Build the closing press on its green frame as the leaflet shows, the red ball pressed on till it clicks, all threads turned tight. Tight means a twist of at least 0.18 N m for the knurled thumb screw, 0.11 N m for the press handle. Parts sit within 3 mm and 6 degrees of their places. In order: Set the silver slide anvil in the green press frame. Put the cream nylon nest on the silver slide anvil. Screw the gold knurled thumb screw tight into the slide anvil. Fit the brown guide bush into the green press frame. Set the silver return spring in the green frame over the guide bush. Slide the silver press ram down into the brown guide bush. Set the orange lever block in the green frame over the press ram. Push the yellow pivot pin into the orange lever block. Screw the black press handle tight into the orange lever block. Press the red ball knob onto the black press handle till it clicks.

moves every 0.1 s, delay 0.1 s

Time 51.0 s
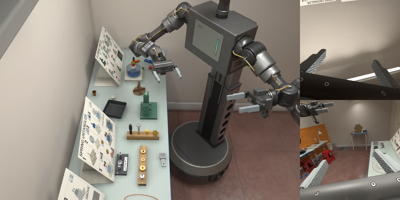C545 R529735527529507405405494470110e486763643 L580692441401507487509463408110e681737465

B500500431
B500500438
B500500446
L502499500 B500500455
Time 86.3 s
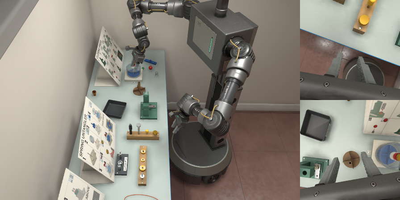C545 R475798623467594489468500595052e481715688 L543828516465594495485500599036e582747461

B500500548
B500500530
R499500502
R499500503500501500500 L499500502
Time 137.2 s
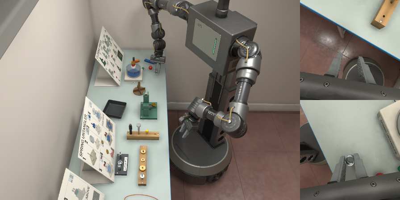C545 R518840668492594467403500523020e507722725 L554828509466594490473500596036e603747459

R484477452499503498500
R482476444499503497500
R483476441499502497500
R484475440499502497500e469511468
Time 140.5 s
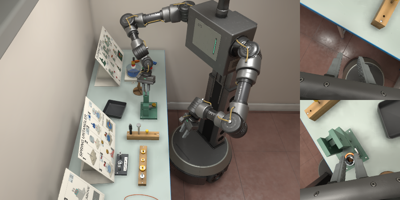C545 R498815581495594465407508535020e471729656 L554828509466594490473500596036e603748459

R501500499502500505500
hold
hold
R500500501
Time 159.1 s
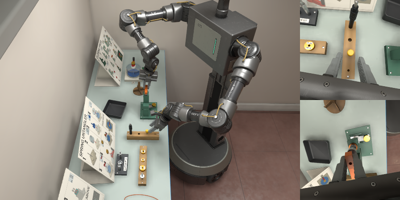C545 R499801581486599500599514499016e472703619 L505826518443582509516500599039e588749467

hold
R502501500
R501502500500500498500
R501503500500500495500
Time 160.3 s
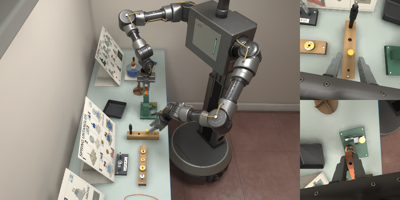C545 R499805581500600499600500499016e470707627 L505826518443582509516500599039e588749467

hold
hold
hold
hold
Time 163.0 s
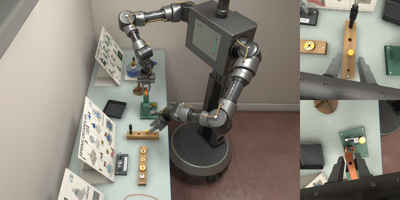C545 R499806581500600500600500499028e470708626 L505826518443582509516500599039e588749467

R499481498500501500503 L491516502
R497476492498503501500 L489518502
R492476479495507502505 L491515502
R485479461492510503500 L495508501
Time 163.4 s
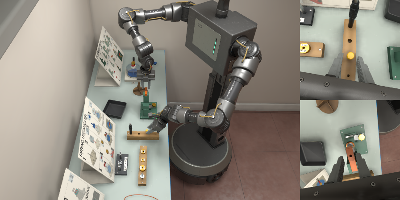C545 R498799579499600498600501496033e470704627 L502832519443582509516500599033e586752470

R480481445490513504504 L499503500500500500467
R479481437488514504500e508492475
R479480434487515503504e508491477
R478478434487515502500
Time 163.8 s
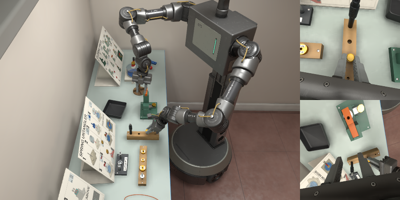C545 R490791558493599485598504478041e472700621 L501833519443582509517500599017e585753471

R478478437488513502500
R477477439490510502500
R479481446492507501500
R484485458495505501500
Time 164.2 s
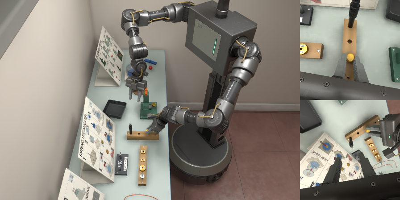C545 R481782533487595472592501462041e476698610 L501833519443582509516500599016e585754471

R489490473497503501503
R495495487
R498499497499500500500
hold
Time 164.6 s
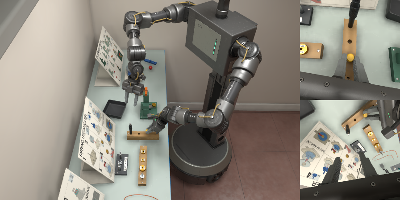C545 R478778523486594469591500459044e480697603 L501833519443582510517500599016e585754471

hold
R500500500
hold
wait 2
L500490500
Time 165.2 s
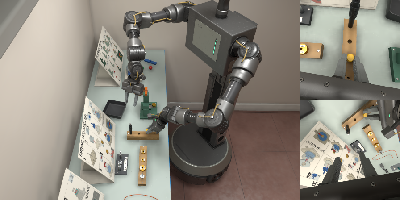C545 R478778523486594469591500459044e480697603 L501833519443582509517500599016e585754471

L500480500
L500476501499503501500e499485492
L501479504498508504500e502487491
L504484514496516508500e508493491
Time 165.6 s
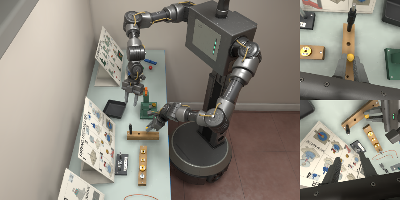C545 R477778523486594469591500459044e480697603 L501827519443581510519501598016e585751469

L507487523495522512500e513500492
L511488531493526516500e516504493
L513487533491526519500e517507495
L515487535490526521500
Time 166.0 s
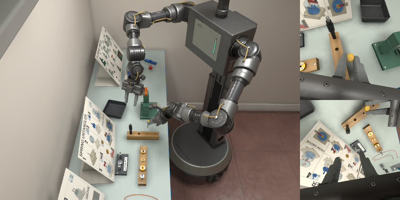C545 R477779523486594469591500459044e480697603 L504821528434572523546515588016e589749466

L515486534489526521500
L515487531488524522500
L515487530488522524500
L515488530487520525500
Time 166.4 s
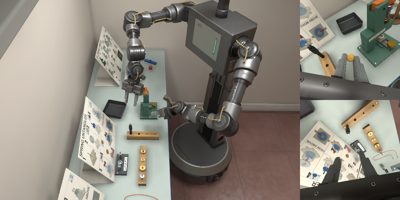C545 R477778523486594469591500459044e480697603 L510816542426556537564543564016e595753465

L515488530486519526500
L514488528486517527500e509517509
L513488528486516528500
L512489528485514528500
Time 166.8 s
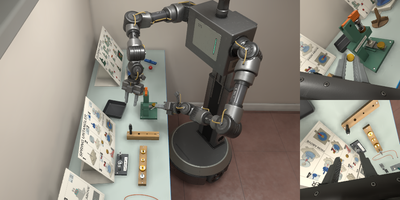C545 R478779523486594469591500459044e480697603 L516811553420535548555575537016e601761468

L512490529485511529500
L511490530485509530500
L510490531485508530500e498520522
L506493526487506526500
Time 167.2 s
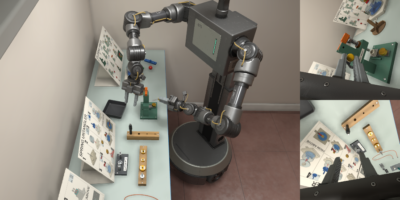C545 R478778523486594469591500459044e480697603 L521807564418513556524596513016e603769475

L499495518490503520500
L489498510494501512500
L481499504
L485500501
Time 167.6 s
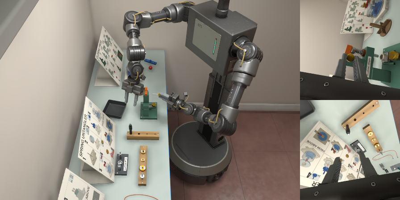C545 R478779523486594469591500459044e480697603 L519805571419500558500600500016e600774482

hold
hold
hold
R504501512500499500500
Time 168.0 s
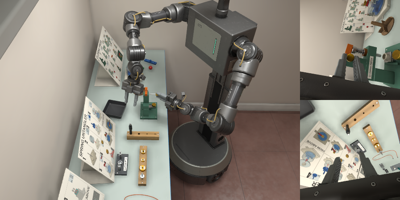C545 R477779523486594469591500459044e480697603 L516805571419500558500600500016e598774483

R507504526500497500497e488499523
R513508544499494500500e481500540
R518511556499492500500e479502550
R523514563498490499500
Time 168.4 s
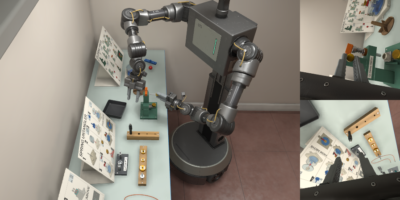C545 R481781535487594467593500464041e476697611 L516805571419500558500600500016e598774483

R526516564498488499496 L500499500
R527519563497486500500
R527522562497485500500
R524526561497486500500e495525562
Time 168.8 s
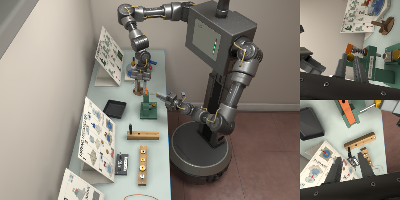C545 R491787560493592462598500480037e469702634 L516805571419500558500600500016e598774483

R519526556497487501497e500524559
R513523544498489501500
R508519530498492500500
R504516511499496500500
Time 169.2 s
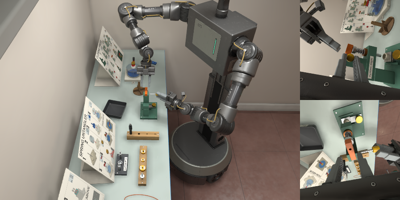C545 R498797580498591458600500497034e468711657 L516805571419500558500600500016e598774483

R501516499500498500496
R500514492
R500513493500500500470
R500508496
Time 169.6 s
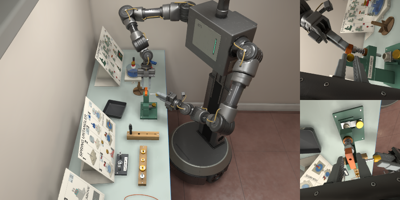C545 R499803581500591458600500500023e469717661 L516805571419500558500600500016e598774483

hold
hold
hold
hold
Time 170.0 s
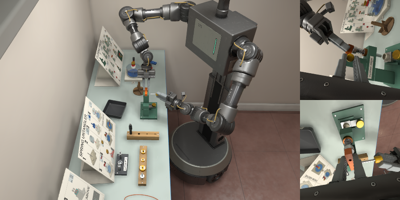C545 R499804580499590457600501499016e469719660 L516805571419500558500600500016e598774483

hold
R500502502
R500502503
R500502503
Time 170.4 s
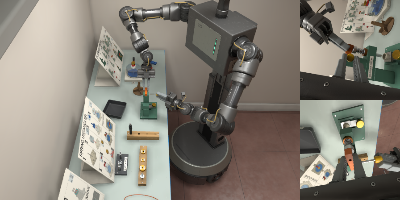C545 R499804580499590457600501499016e469719660 L516805571419500558500600500016e598774483

R500502503502500499500
R500502502504500499500
R500502501506500500500
R500501500506500500500
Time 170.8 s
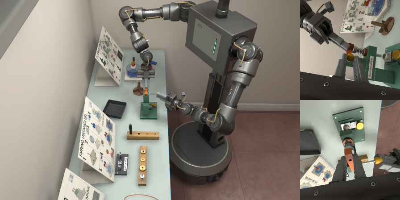C545 R499804581500592460600500499016e469718660 L516805571419500558500600500016e598774483

R500501500506500500500
R500501500506500500500
R500501500505500500500
R500501500
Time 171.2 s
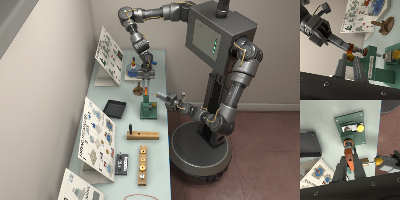C545 R499804581500594467600500500016e468715653 L516805571419500558500600500016e598774483

R500501499
hold
R500501498
hold
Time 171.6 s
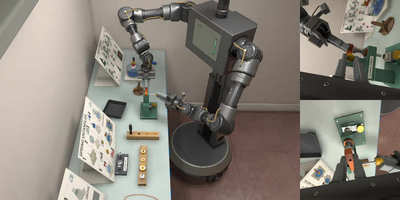C545 R499804581500595468600500500016e468715651 L516805571419500558500600500016e598774483

hold
hold
L499501500
L497502500
L496502500
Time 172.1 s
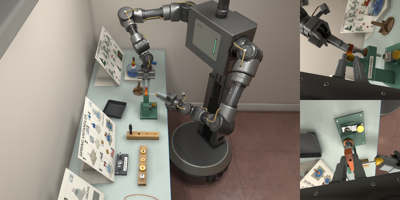C545 R499804580500595468600500500016e468715650 L516805571419500558500600500016e598774483

L495501500
L494500500
L494500500
L494500500
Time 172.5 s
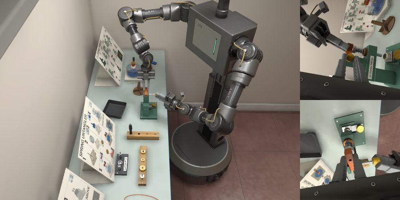C545 R499804580500595469600500500016e468715650 L514805571419500558500600500017e597774484

L494500500
R500501499 L494500500
L494500500
L494500500
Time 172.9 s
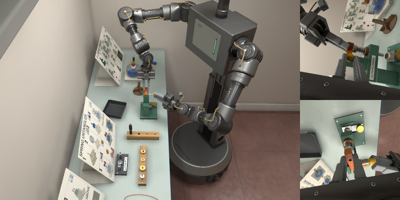C545 R499804580500595469600500500016e468715650 L512805571419500558500600500016e595774484

L494500500
L494500500
L494500500
L494500499
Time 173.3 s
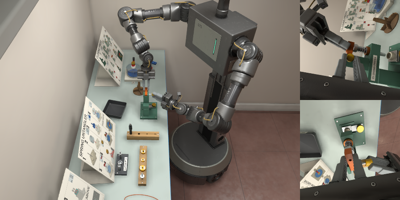C545 R499804580500595469600500500016e468715650 L510805572419500558500600500017e594774485

L494500500
L494500500
L494500500
L493500500e493498503
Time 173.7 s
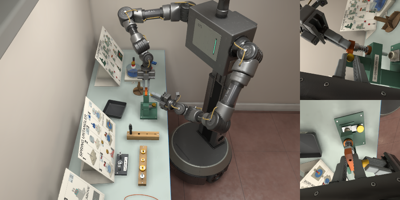C545 R499804580500595469600500500016e468715650 L507805571419500558500600500016e593774486

L493500500
L495500500
hold
R500500500 L500500500
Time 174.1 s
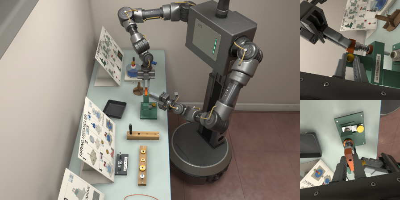C545 R499804580500595469600500500016e468715650 L505805571419500558500600500017e591773486

hold
hold
hold
hold
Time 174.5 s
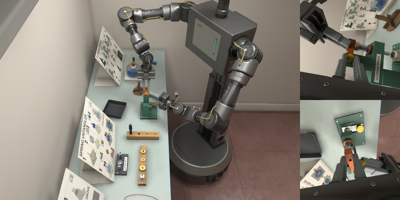C545 R499804580500595469600500500016e468715650 L505805571419500558500600500016e591773486

hold
R500500500500500500512 L500500500500500500513
hold
hold
hold
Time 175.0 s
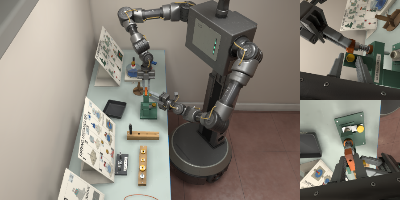C545 R499804580500595469600500500026e468714650 L505805571419500558500600500029e591773486

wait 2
R500497501 L503500498
R500488504 L510500493
R499480502500501500500 L517500486498500499500
R497477494500503500500 L520500478492499497500
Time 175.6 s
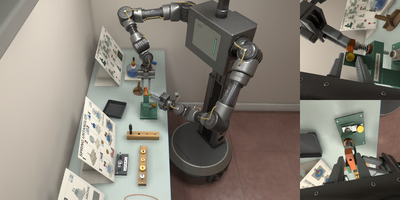C545 R499802581500595469600500499028e468713651 L507805570419500558500600500029e592773485

R493481478501507500504 L517500470485498494500
R488489457501512500500 L511499461477499490500e502459459
R484499440501517500508 L504497455473499487500e493447458
R481510434501522501500 L500497454471500485500
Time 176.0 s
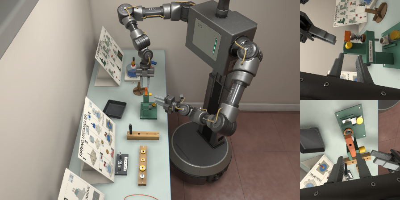C545 R496795573497595469600500490032e468707643 L513805559418518555508598481029e596764473

R480518434500524501504 L499497455470501484500
R480524436499525501500e520518438 L500496456470502484500
R479526438498524501500e523519443 L501495456470503484500
R478525440498521501500 L502496455470504483500
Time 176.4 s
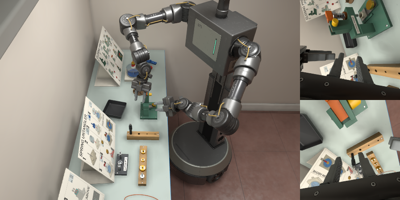C545 R488801547488595472592500460040e473712618 L514804541426553541526579445029e590740460

R480523445498516502503 L503495452470505483500e462426504
R484519459498512502500 L506495451471505482500
R489513474498508501500 L508493448472505481500e470444513
R494507489 L510492445473505480500e477455515
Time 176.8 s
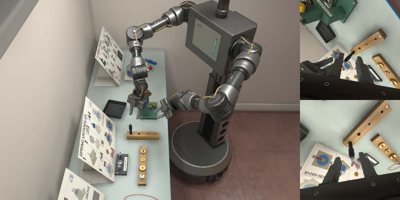C545 R481810525480595474580500440043e484719598 L515802523442580518535544417029e578712460

L511492447476505481500e479462516
L509492455481504485500e485471513
R500500501 L506495468487503489500e491486508
L503498484
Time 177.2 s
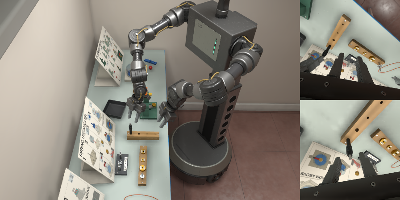C545 R479812523479594474578500437043e486721596 L519799502463593493535507406029e571697464

hold
hold
hold
hold
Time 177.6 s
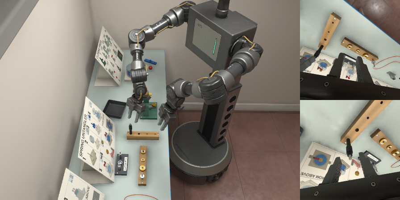C545 R479812523479594474578500437043e486721596 L520799498468594489534500406029e571696465

hold
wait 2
L500500501
hold
hold
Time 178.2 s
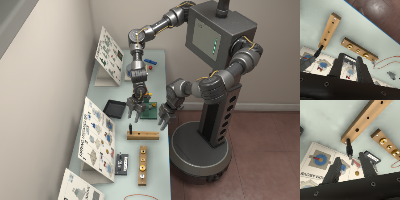C545 R479812523479594474578500437043e486721596 L520799498468594489534500406029e570696465

hold
R497507498 L500500500
R494514495500500501497
R493520494
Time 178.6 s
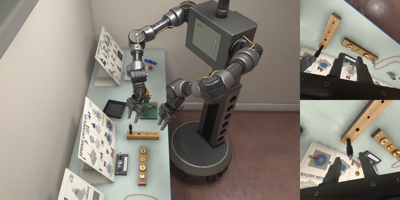C545 R478813522479594474578500437043e486721596 L520799498468594489534500406029e570696465

R494520493
R495520494499500500496
R495519495499500500493
R496518496
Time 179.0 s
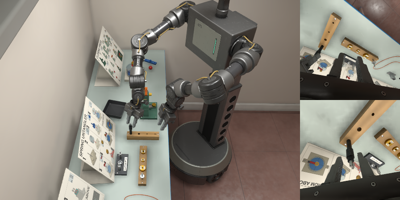C545 R476822520479594474578500437033e490727593 L520799498468594489534500406029e570696465

R497516496
R498511497
R499504498
hold
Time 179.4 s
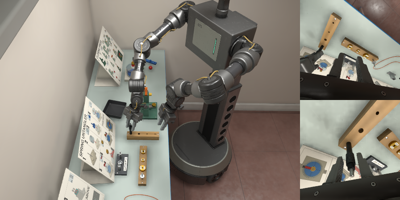C545 R475827518479594474578500437033e493732591 L520799498468594489534500406029e570696465

R500499500500500500467
hold
hold
hold
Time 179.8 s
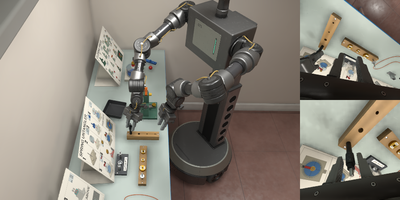C545 R475827518479594474578500437026e493732591 L520799498468594489534500406029e570696465

hold
R500500501
hold
hold
R500491500
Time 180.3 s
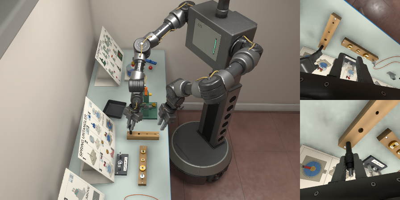C545 R475827518479594473578500437018e493732591 L520799498468594489534500406029e570696465

R500482501e492485503
R501474505500498500500e486477507
R502472512501496500500e482477514
R504468527501492500500e472475530
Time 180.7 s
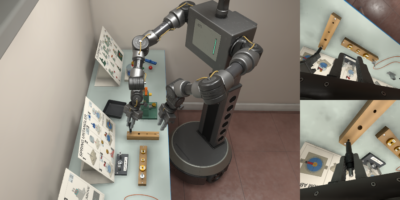C545 R475821519479594473578500438018e490727592 L520799498468594489534500406029e570696465

R506466541501490499500e466473543
R508464550501488499500e466469549
R510462552501487499500
R512459551501485499500
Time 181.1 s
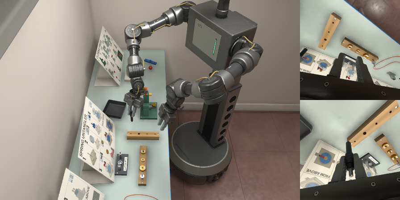C545 R477808533482594472585500448018e478717607 L520799498468594489534500406029e570696465

R514457548501484499500
R518456547501483499500
R523458546501482499500e490466543
R528464548500482500500
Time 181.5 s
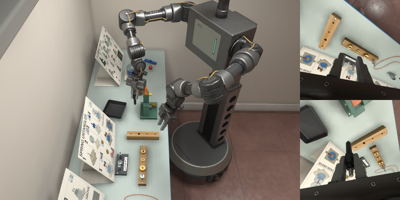C545 R483791552489595469594500467018e470704627 L520799498468594489534500406029e570696465

R531472550500482500500
R531486549499484500500
R528498544499487499500
R519510531500491499500
